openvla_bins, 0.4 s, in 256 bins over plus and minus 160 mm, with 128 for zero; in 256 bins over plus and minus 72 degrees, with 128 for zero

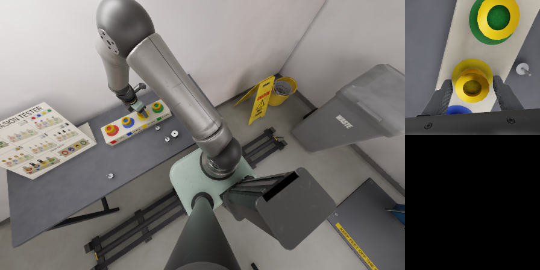R -348 -126 770, 0 37 93, 82 53 -21, 60. Base. Camera 755, 0 -37 -93

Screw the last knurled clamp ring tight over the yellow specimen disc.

128 128 128 128 97 50 139 128 128 128
